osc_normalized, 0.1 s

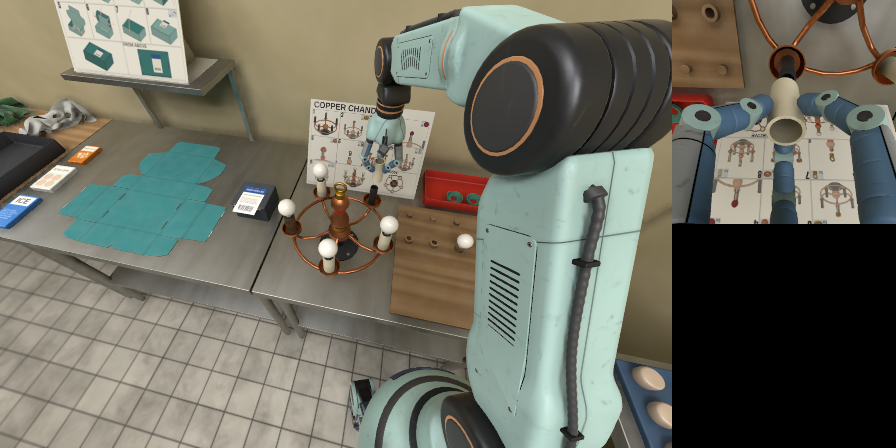R 550 51 1104, -1 -1 -100, 70 71 -1, 24, tips 0 -18 146, 18 11 146, -18 10 147. Base. Head -4 54. Camera 43 205 1547, 59 -4 -81, -7 -100 0

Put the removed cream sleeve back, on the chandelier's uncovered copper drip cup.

[0.003, 0.003, -0.011, 0.000, 0.000, 0.000, 0.88, 0.000, 0.000, 0.000, 0.000, 0.000, 0.000, 0.000, 0.000, 0.000, 0.000, 0.000, 0.000, 0.000, 0.000]
